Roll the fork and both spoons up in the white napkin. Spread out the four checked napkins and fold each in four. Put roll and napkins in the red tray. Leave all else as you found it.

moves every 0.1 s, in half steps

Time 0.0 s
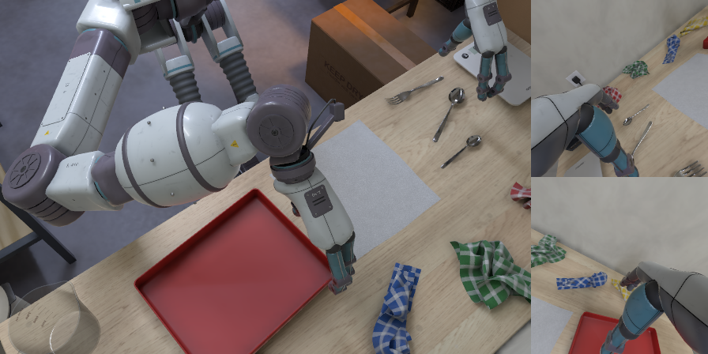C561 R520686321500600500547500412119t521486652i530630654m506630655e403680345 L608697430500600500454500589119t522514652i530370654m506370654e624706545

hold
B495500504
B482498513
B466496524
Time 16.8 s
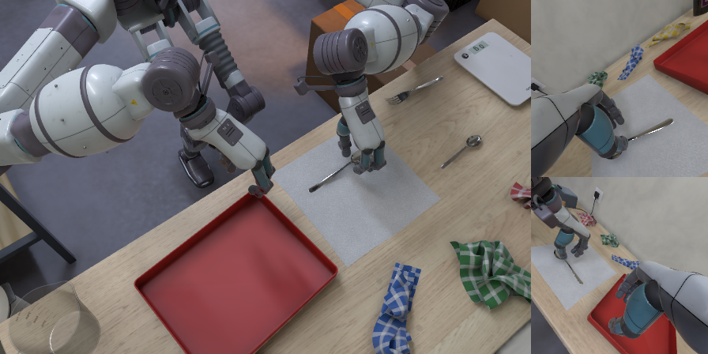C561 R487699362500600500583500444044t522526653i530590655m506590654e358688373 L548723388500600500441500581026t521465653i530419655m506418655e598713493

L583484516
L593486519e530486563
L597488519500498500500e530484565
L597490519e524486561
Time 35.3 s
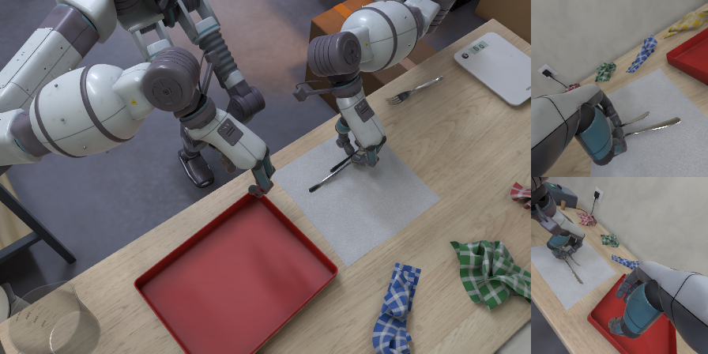C561 R487699362500600500583500444044t522526653i530590655m506590654e358688373 L547727391500600500429500571000t525454633i527433636m508445581e600706494

L492516497
L498516500
L498516500
L500516500
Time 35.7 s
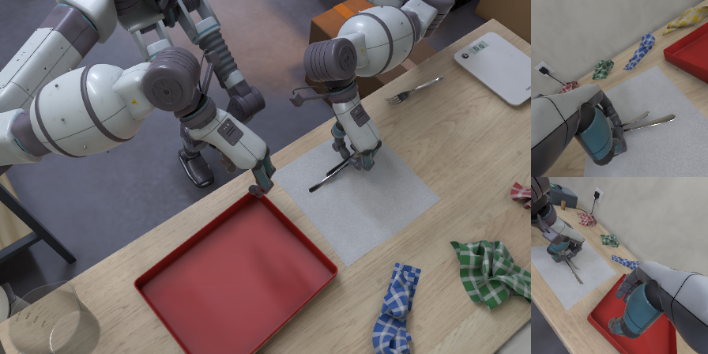C561 R487699362500600500583500444044t522526653i530590655m506590654e358688373 L546730391500600501429499570000t525454633i527433636m508445581e600708494

L500514500
L500512500
L500510500
hold
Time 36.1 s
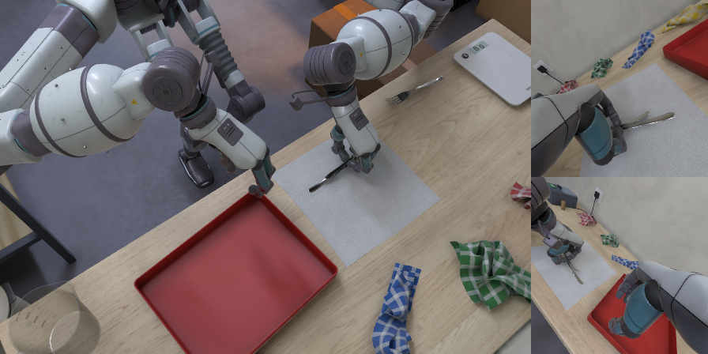C561 R487699362500600500583500444044t522526653i530590655m506590654e358688373 L546733391500600501429499570000t525454633i527433636m508445581e599709494

hold
hold
Lt500499500i500502499
Lt500499500i500501500
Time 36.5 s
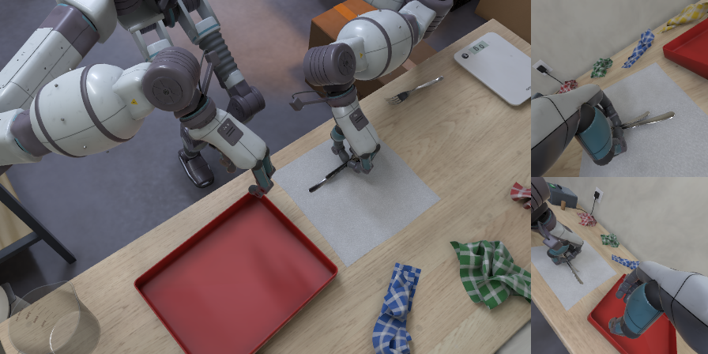C561 R487699362500600500583500444044t522526653i530590655m506590654e358688373 L546733391500600501429499570000t525454633i527433636m508445581e599710495

Lt500501500i500499500
hold
Lt500501500i500499500
Lt500503500i499496500m500501502
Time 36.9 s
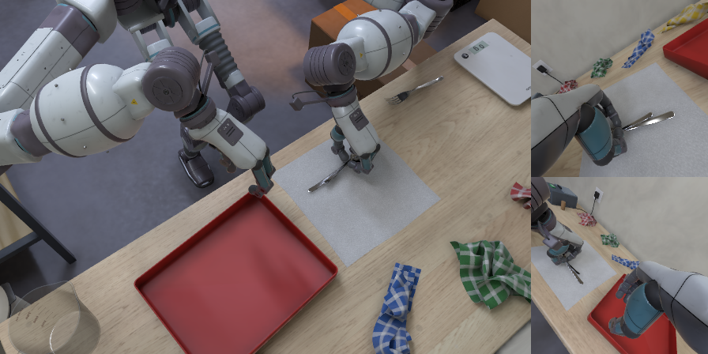C561 R487699362500600500583500444044t522526653i530590655m506590654e358688373 L546733391500600501429499570000t525455634i527432636m508445581e599710495

Lt500506500i499492500m500501506
Lm500501508
Lt500502500m500500507
Lm500500505
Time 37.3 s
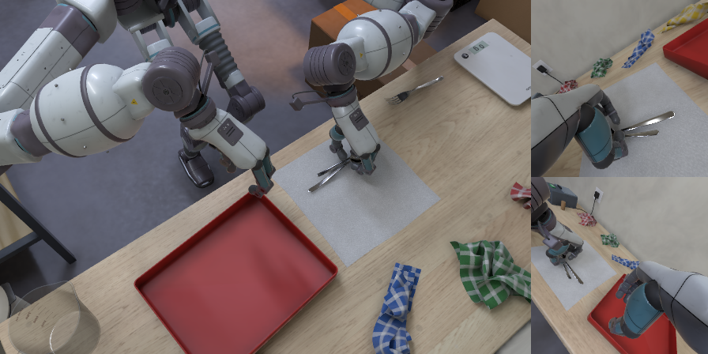C561 R487699362500600500583500444044t522526653i530590655m506590654e358688373 L546733391500600501429499570005t525461634i526424636m508446589e599710495

hold
Lm500500502
hold
Lm500500501
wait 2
L500488500t500502500i500498500
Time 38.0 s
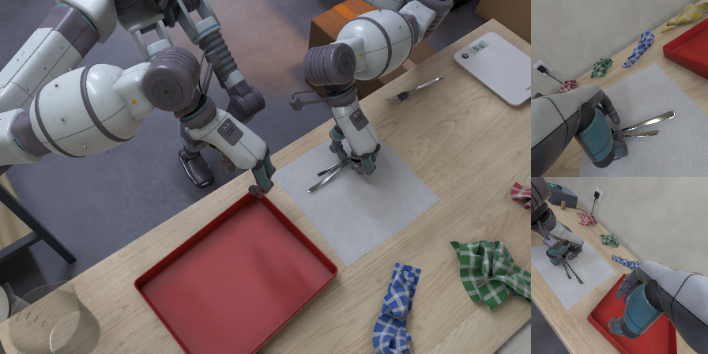C561 R487699362500600500583500444044t522526653i530590655m506590654e358688373 L546733391500600501429499570005t524460634i526423636m508446592e599710495

L500474500
L500466500e505476494
L502468502e510460499
L507474509500502500500e517450512
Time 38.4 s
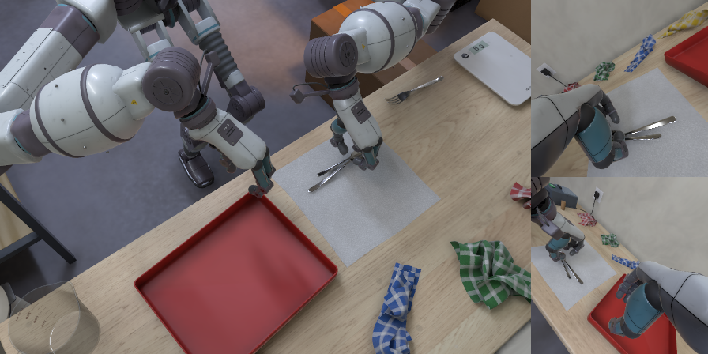C561 R487699362500600500583500444044t522526653i530590655m506590654e358688373 L546727391500600500429500570008t524462634i526422636m508446592e600705494

L516480520e519464528
L529484535500504500500e524482548
L542486548500506500500e528492567
L552488563500508500500e532494587
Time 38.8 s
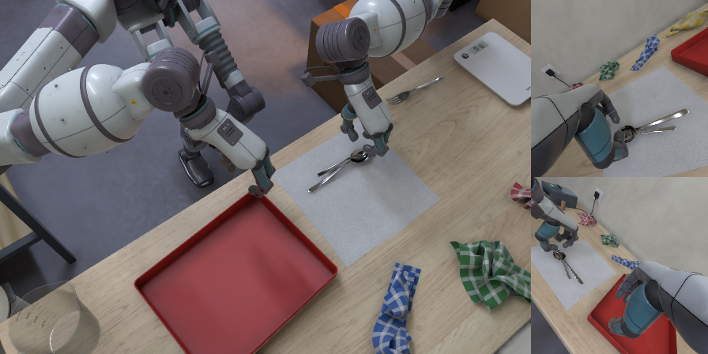C561 R487699362500600500583500444044t522526653i530590655m506590654e358688373 L551723398500600500431500572008t524462634i526422636m508446592e605699503

L558488572500510500500e532492603
L563488576500510500500e530490613
L565490578500510502500e525490621
L565494576502510502500e519490622
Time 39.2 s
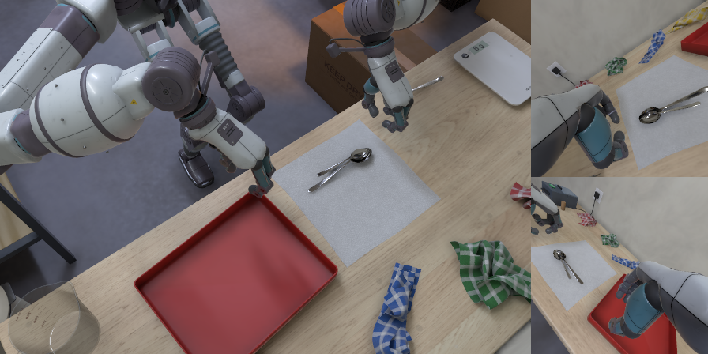C561 R487699362500600500583500444044t522526653i530590655m506590654e358688373 L564721413500600500436500577008t524462634i526422636m508446592e611697526

L563494572502510500500e511486616
L556496566500510500500e504494607
L551500559500508500500e499502594
L549506555500506500500
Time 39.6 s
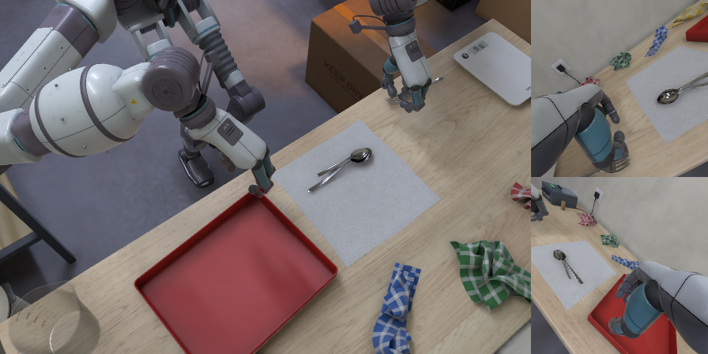C561 R487699362500600500583500444044t522526653i530590655m506590654e358688373 L578721429500600500443500582008t524462634i526422636m508446592e613696549

L549510553500506500500
L549512555500506502500
L549516555502506502500
L547518553500506500500
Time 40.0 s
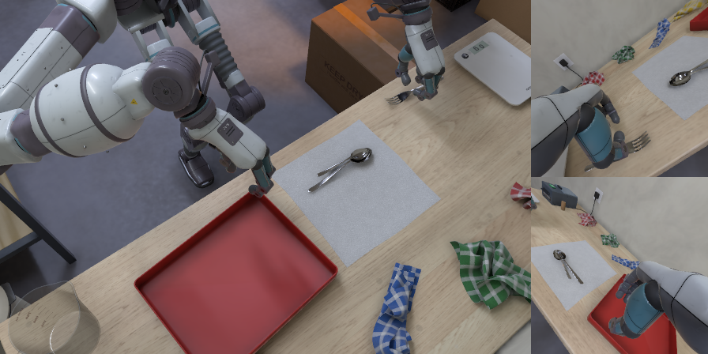C561 R487699362500600500583500444044t522526653i530590655m506590654e358688373 L588724440500600500446500584008t524462634i526422636m508446592e611694568

L546520548500506500500
L540518544500504500500
L537516538500504500500
L527516529
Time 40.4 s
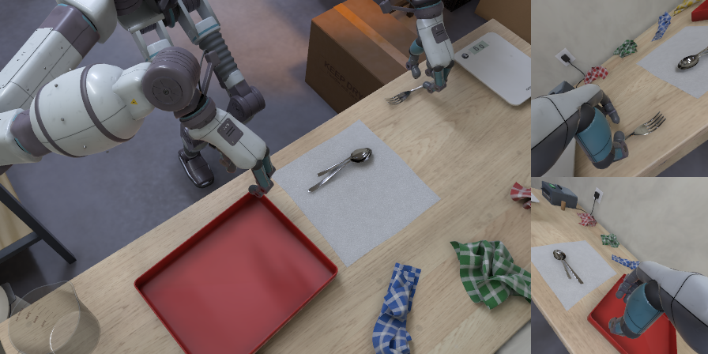C561 R487699362500600500583500444044t522526653i530590655m506590654e358688373 L596727449500600500449500586008t524462634i526422636m508446592e607691582

L520512522500502500500
L511506511
hold
hold
L498508498
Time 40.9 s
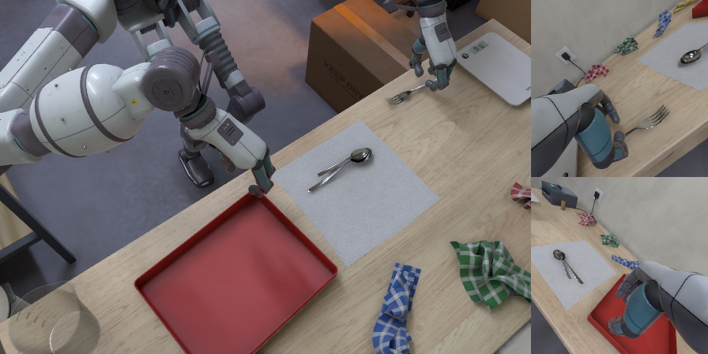C561 R487699362500600500583500444044t522526653i530590655m506590654e358688373 L598729451500600500450500587008t524462634i526422636m508446592e606689587

L494516497
L492522497
L492520495
L496518498
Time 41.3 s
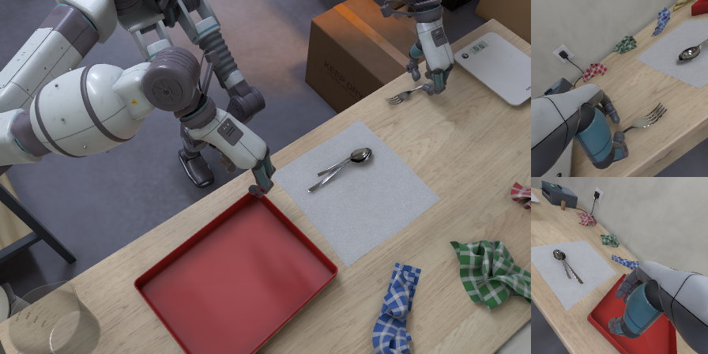C561 R487699362500600500583500444044t522526653i530590655m506590654e358688373 L597732450500600500450500586008t524462634i526422636m508446592e606691586

L498518500e500496502
L500516500
L500512500
L500510500
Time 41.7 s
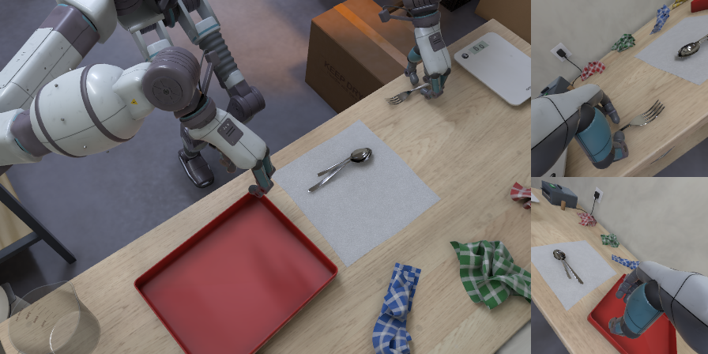C561 R487699362500600500583500444044t522526653i530590655m506590654e358688373 L597736450500600500450500587008t524462634i526422636m508446592e606690586

L500508500
hold
hold
L500500500
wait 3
L500502500
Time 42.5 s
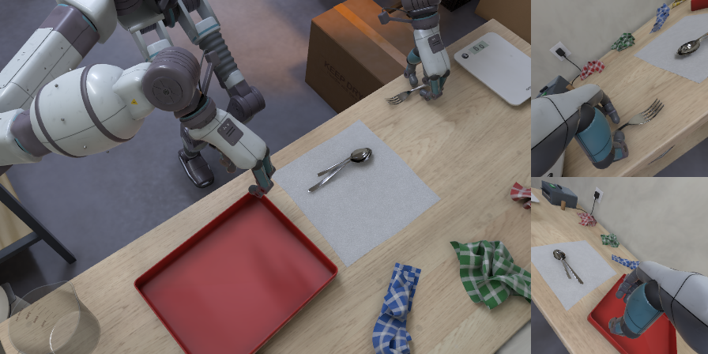C561 R487699362500600500583500444044t522526653i530590655m506590654e358688373 L597737450500600500450500586008t524462634i526422636m508446592e606691586

hold
L500504500
hold
L500502500
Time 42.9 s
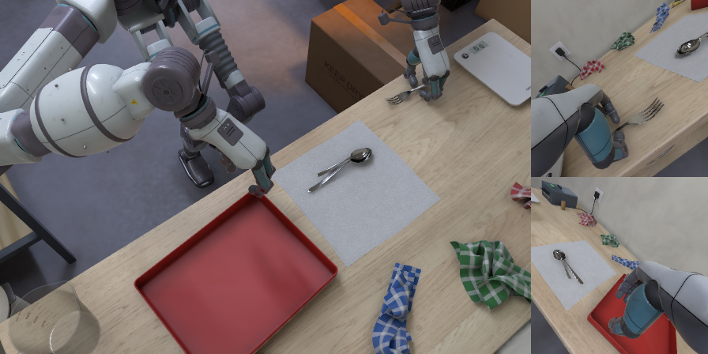C561 R487699362500600500583500444044t522526653i530590655m506590654e358688373 L597737450500600500450500586008t524462634i526422636m508446592e605691586

L500502500
L500504500
hold
L500502500
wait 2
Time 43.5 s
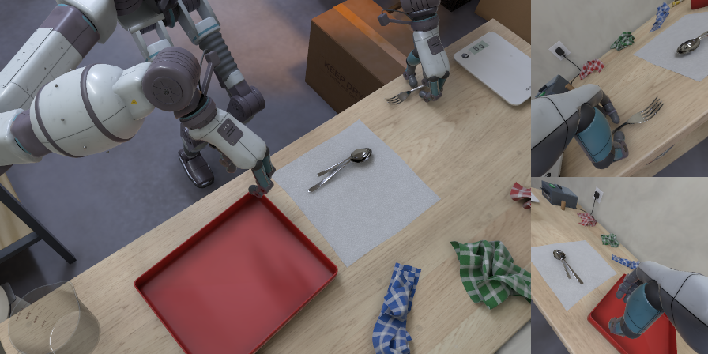C561 R487699362500600500583500444044t522526653i530590655m506590654e358688373 L597738450500600500450500586008t524462634i526422636m508446592e605691587

hold
Lt500495500i500504500
Lt500494500i501506500
hold
Lt500497500i501506500
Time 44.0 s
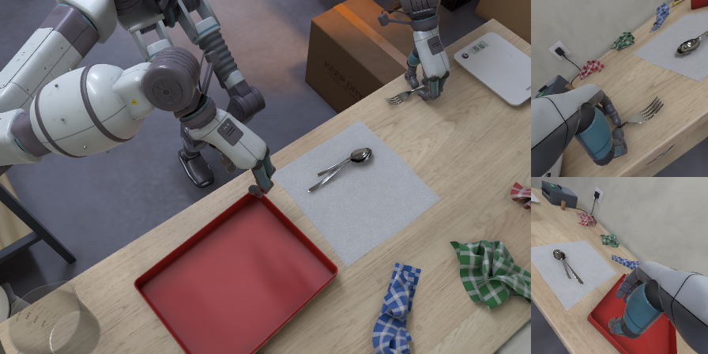C561 R487699362500600500583500444044t522526653i530590655m506590654e358688373 L597738450500600500450500586000t524457634i527427636m508446592e605691587

Lt500497500i500506500
Li500506500
Lt500501499i500501499
L500502500t500499498i501502498
Lt500496497i501504497m500500496
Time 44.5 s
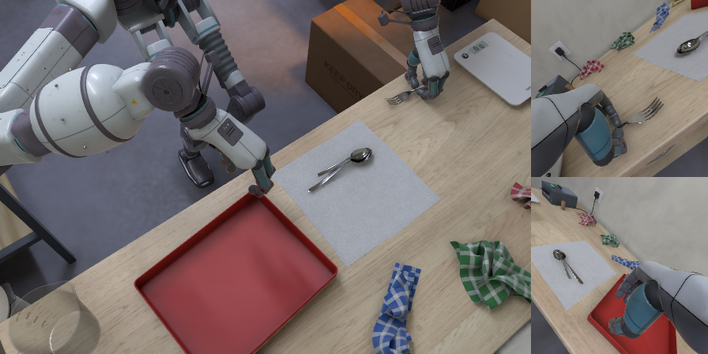C561 R487699362500600500583500444044t522526653i530590655m506590654e358688373 L597738450500600500450500586000t524456633i527431636m508446592e605691587

L500502500
L500502500t500495498i500504498m500500496
Lm500500496
L500504500t501496499m500500496
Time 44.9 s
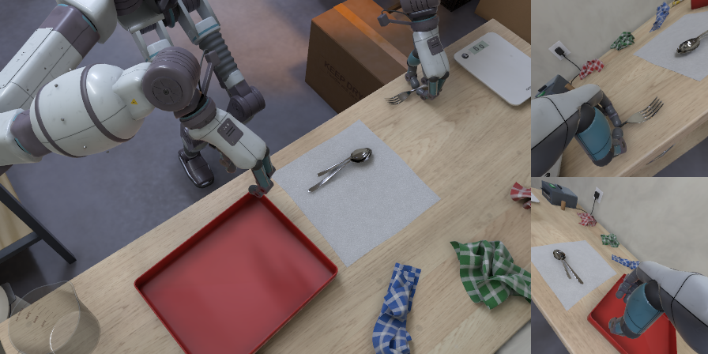C561 R487699362500600500583500444044t522526653i530590655m506590654e358688373 L597738450500600500450500586000t524455632i527432635m509446587e605691587

Li501504498m500500496
L500502500m500500496
hold
Lm500500496
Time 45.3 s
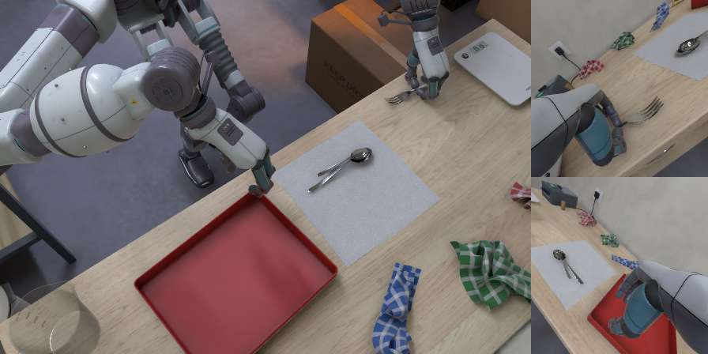C561 R487699362500600500583500444044t522526653i530590655m506590654e358688373 L597738450500600500450500586000t524455633i528432635m509446582e605691587

hold
hold
Lm500498499
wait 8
L500500500
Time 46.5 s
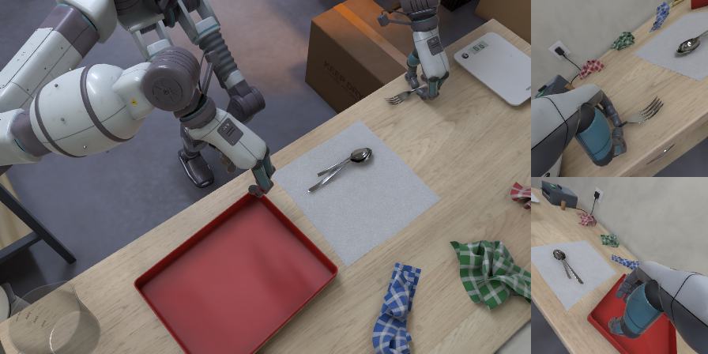C561 R487699362500600500583500444044t522526653i530590655m506590654e358688373 L597738450500600500450500586000t524455633i528432635m509444579e605691587

L500496500
L500490500
L500484500
L500482500
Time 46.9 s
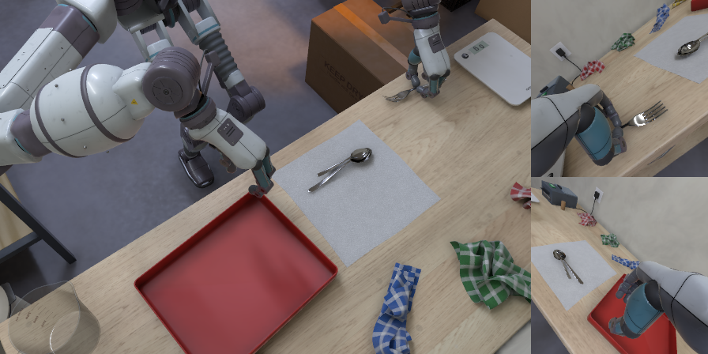C561 R487699362500600500583500444044t522526653i530590655m506590654e358688373 L597736450500600500450500587000t525454633i528433634m509444579e605691586

L500482500i500502500m500501501
L500482500
L500480498m500501503
L496478496i500502499
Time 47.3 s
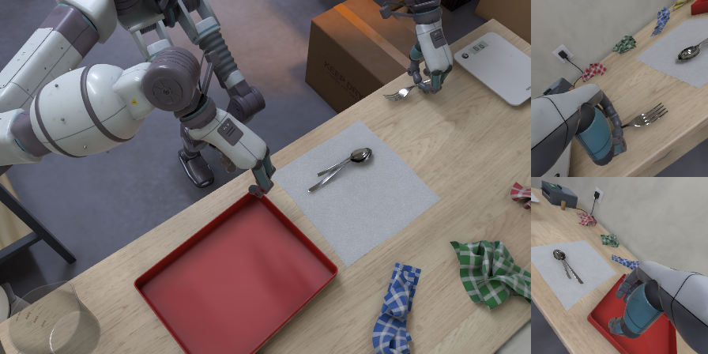C561 R487699362500600500583500444044t522526653i530590655m506590654e358688373 L597732450500600500450500586000t525454633i528434635m509445581e606690586

L495478493m500500502
L491478489
L489476485
L489480487
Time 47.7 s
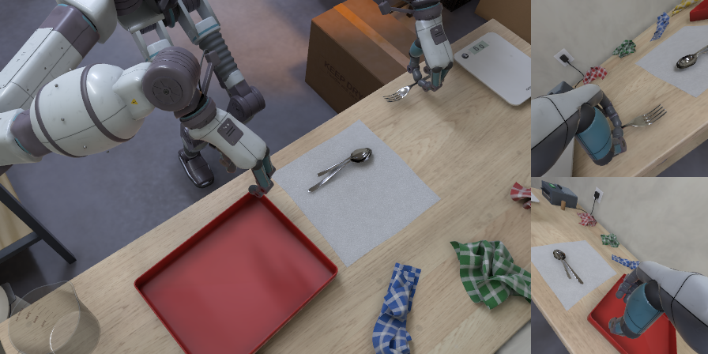C561 R487699362500600500583500444044t522526653i530590655m506590654e358688373 L595727447500600500450500587000t525454633i528434635m509445582e607691583

L493484489
L495492493t501496499i501503499
Lt501495498i501504498m500500499
Lm500500498
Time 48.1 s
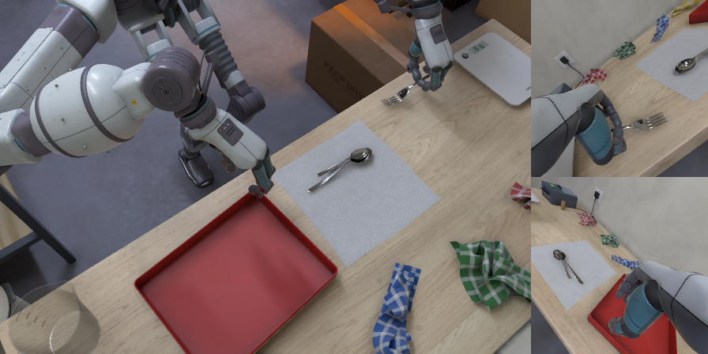C561 R487699362500600500583500444044t522526653i530590655m506590654e358688373 L594726446500600500450500587000t525454633i528433635m509445582e608691580

hold
Lm500499498
L495496493
L489492485500498500500
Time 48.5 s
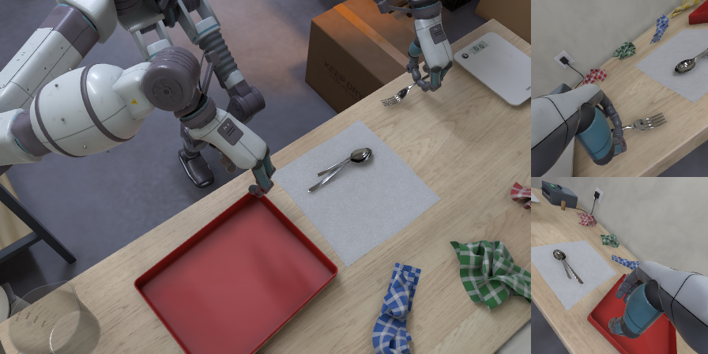C561 R487699362500600500583500444044t522526653i530590655m506590654e358688373 L593725445500600500450500586000t525454633i528433635m509444579e608691580

L486488475500496500500
L483488468500494500500
L477486464500494500500e513506447
L474486461500494500500
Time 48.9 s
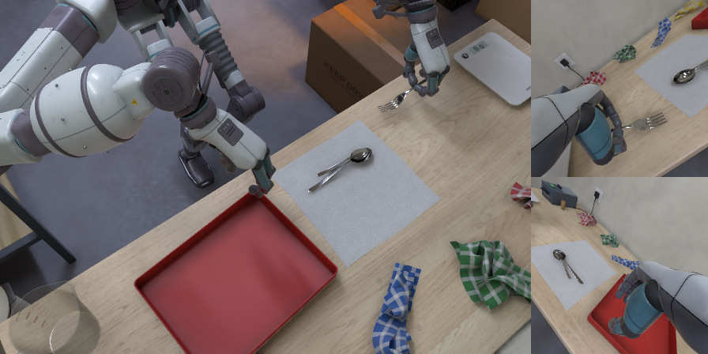C561 R487699362500600500583500444044t522526653i530590655m506590654e358688373 L589723439500600500446500584000t525454633i528433635m509444579e610693571

L472484459500494500500
L470486457500494500500
L468488455500494500500
L468490455500494500500
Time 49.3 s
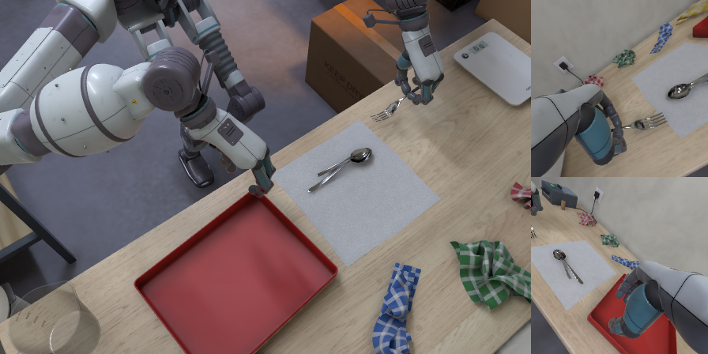C561 R487699362500600500583500444044t522526653i530590655m506590654e358688373 L583720430500600500443500582000t525454633i528433635m509444579e612696556

L468492455500494500500
L466496457500494500500e503504430
L464498456500494500500
L464498454500496498500
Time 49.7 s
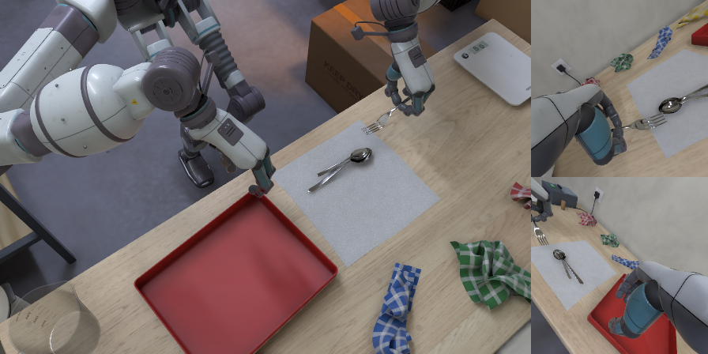C561 R487699362500600500583500444044t522526653i530590655m506590654e358688373 L575719420500600500439500579000t525454633i528433635m509444579e613697542

L461500450500496498500
L457500448500494500500
L455500448500494500500e490504419
L453500447500494500500e487500420
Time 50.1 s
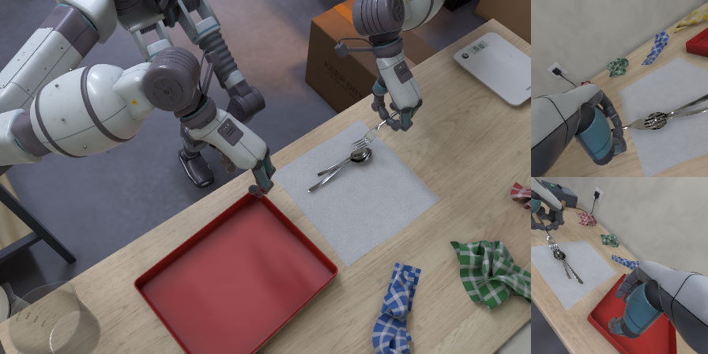C561 R487699362500600500583500444044t522526653i530590655m506590654e358688373 L566719410500600501436499577000t525454633i528433635m509444579e611699525

L451500445498494500500e483502420
L453500445498494500500e479504420
L453500449500496500500e479502424
L456500452500496500500e479500430
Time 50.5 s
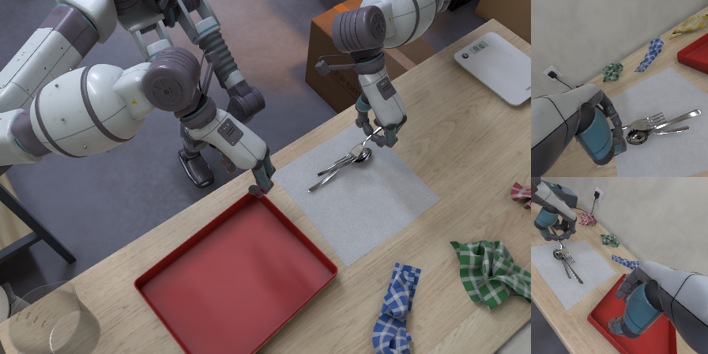C561 R487699362500600500583500444044t522526653i530590655m506590654e358688373 L556719399499600500433499574000t525454633i528433635m509444579e607699508

L458500456500496498500
L462500460
L467498467498498500500
L472500473
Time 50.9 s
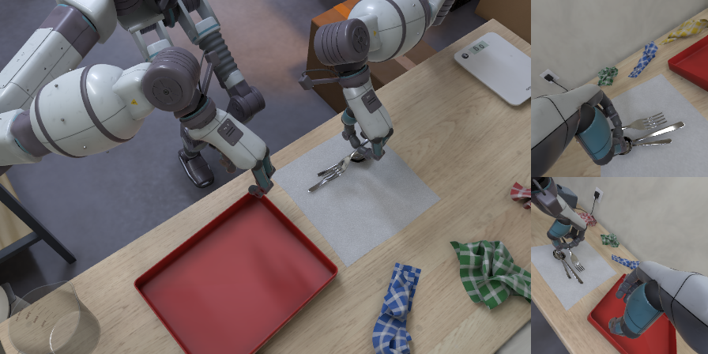C561 R487699362500600500583500444044t522526653i530590655m506590654e358688373 L549719391500600500431500573000t525454633i528433635m509444579e602700496

L478504480
L481510484500498500500
L483518484
L485524487e491506487
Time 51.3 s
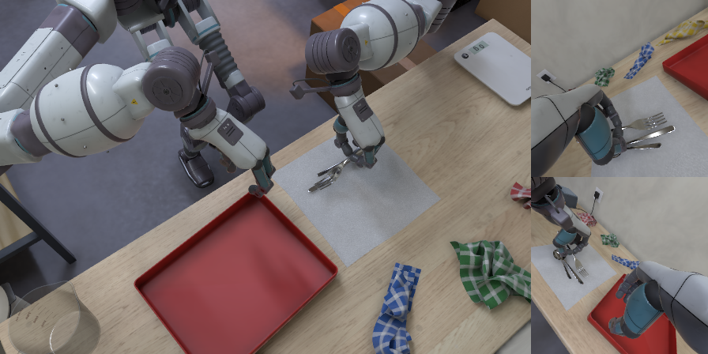C561 R487699362500600500583500444044t522526653i530590655m506590654e358688373 L545722387500600500431500572000t525454633i528433635m509444579e599701490

L489526491
L492524495
L496524498
L498520498
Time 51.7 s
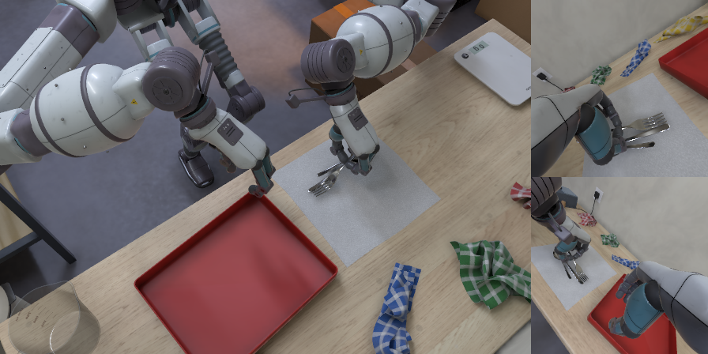C561 R487699362500600500583500444044t522526653i530590655m506590654e358688373 L543727386500600500431500572000t525454633i528433635m509444579e598703490

L500518500
L502516502
L502516502
L502516502
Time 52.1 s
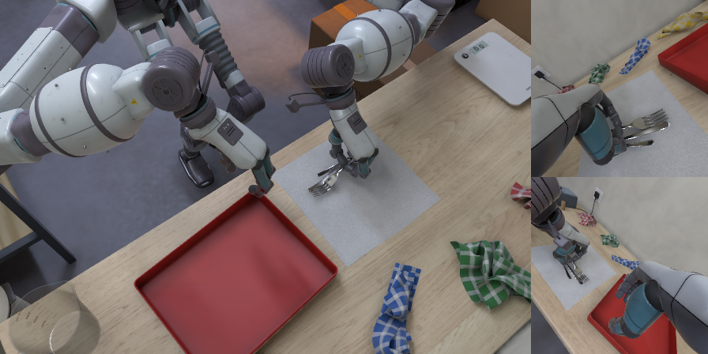C561 R487699362500600500583500444044t522526653i530590655m506590654e358688373 L544730386500600500431500572000t525454633i528434635m509444579e598705491

L502514500
L502512500
L500510500
L500506502
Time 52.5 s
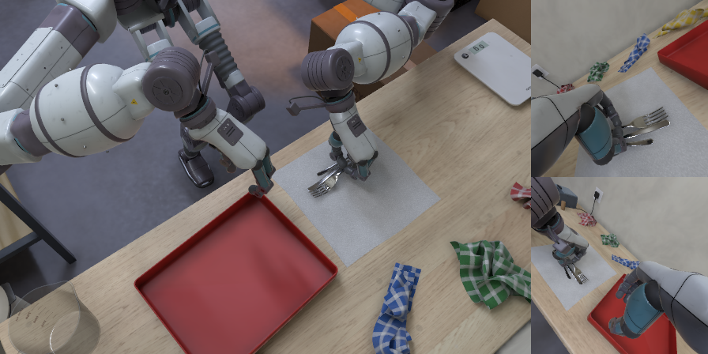C561 R487699362500600500583500444044t522526653i530590655m506590654e358688373 L544733386500600500431500572000t525454633i528434635m509444579e598707491

hold
hold
L500502500
hold
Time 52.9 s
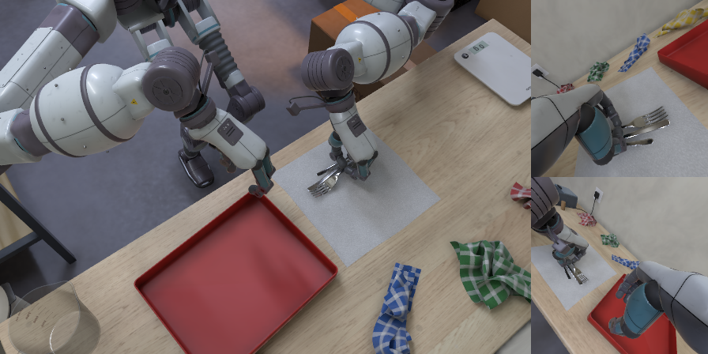C561 R487699362500600500583500444044t522526653i530590655m506590654e358688373 L544733387500600500431500572000t525454633i528434635m509444579e599707492

hold
hold
Lt500497499i500502499
Lt501500500i500501500
Lt500501500i500499500
